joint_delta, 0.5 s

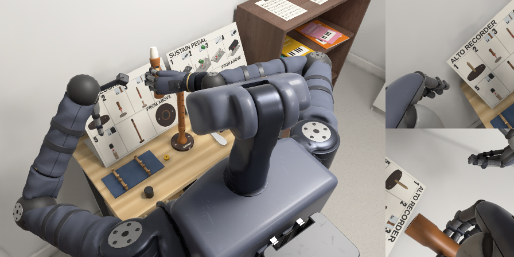R joints 86 53 -92 124 12 -38 2, 594 -102 1133, 94 -8 -32, 10 99 6, 24, tips 16 26 124, 21 65 125, 4 65 126, -13 64 121, -28 62 109. L joints 64 28 -37 115 42 -115 49, 536 145 1135, 0 0 -100, -100 0 0, 96, tips 15 12 123, 21 -106 124, 4 -106 125, -13 -107 122, -28 -104 102. Torso joints 735. Camera -166 257 1813, 56 -37 -74, -55 -83 0

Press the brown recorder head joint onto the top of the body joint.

R278663705437267892470486t501531489i499483495m500491497r500496499l500500500 L500501500500500501499500
